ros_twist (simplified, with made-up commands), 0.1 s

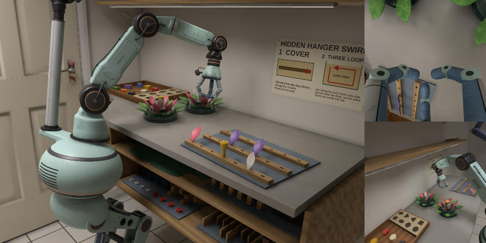R 378 -305 126, -29 -4 -96, 77 -61 -21, 24, tips 0 -20 133, 17 10 133, -18 10 133. Base. Camera -883 -1067 499, 77 55 -32, 59 -81 2

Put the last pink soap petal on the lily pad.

twist: {linear: {x: -0.237, y: -0.135, z: -0.014}, angular: {x: 0.02, y: 0.31, z: 0.62}}
gripper: {position: 0.024}
thumb: {thumb_x: 0.000, thumb_y: 0.000, thumb_z: 0.000}
index: {index_x: 0.000, index_y: 0.000, index_z: 0.000}
middle: {middle_x: 0.000, middle_y: 0.000, middle_z: 0.000}
cmd_vel: {linear: {x: 0.000, y: 0.000}, angular: {z: 0.00}}
